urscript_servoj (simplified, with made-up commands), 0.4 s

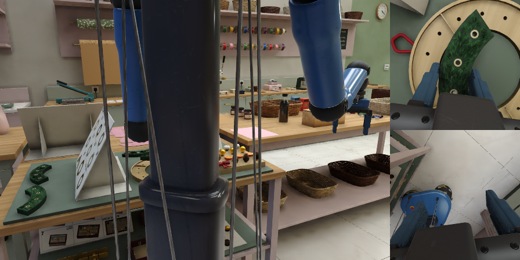R joints 23 29 84 0 -113 -23, 554 -414 210, 0 0 -100, 0 -100 0, 94. L joints 30 0 101 18 -92 -65, 451 347 95, 28 -20 -94, -60 -80 -1, 48. Torso joints 831. Base. Camera -588 -192 466, 91 33 -24, 33 -94 -1
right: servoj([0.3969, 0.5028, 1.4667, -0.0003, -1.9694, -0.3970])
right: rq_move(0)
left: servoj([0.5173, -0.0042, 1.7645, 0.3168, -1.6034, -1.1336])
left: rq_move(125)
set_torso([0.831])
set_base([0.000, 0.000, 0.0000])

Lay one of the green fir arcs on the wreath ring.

left: servoj([0.4986, -0.0021, 1.6993, 0.3256, -1.5482, -1.1679])
left: rq_move(151)
set_base([0.000, 0.000, 0.0002])
